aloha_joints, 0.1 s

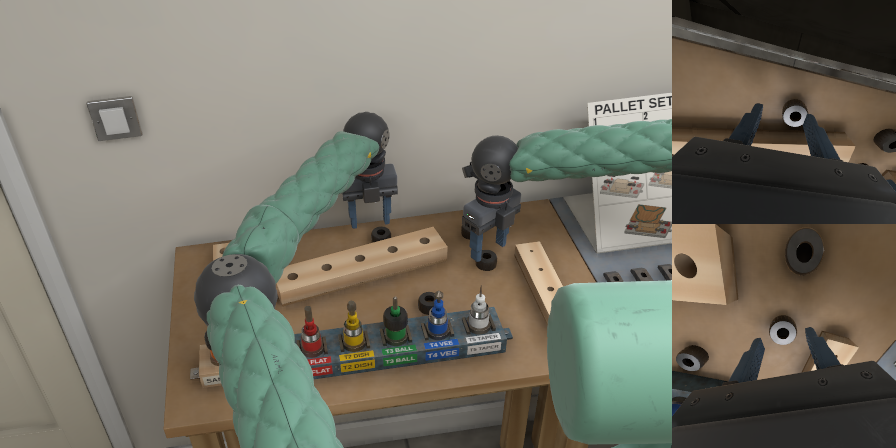R joints 100 45 -113 97 -85 73 -148, 827 -262 47, 0 0 -100, 30 -95 0, 58. L joints 85 6 -90 52 -94 86 -145, 994 -75 53, 0 0 -100, -20 -98 0, 58. Torso joints 616. Base. Camera -167 324 1041, 75 -21 -63, -32 -95 -7
[1.490, 0.107, -1.568, 0.913, -1.638, 1.508, -2.536, 0.53, 1.743, 0.786, -1.964, 1.686, -1.489, 1.280, -2.585, 0.53, 0.616, 0.000, 0.000, 0.000]

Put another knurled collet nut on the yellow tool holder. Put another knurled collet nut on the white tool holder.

[1.488, 0.098, -1.570, 0.937, -1.639, 1.507, -2.503, 0.53, 1.743, 0.785, -1.964, 1.685, -1.489, 1.281, -2.584, 0.53, 0.616, 0.000, 0.000, 0.000]
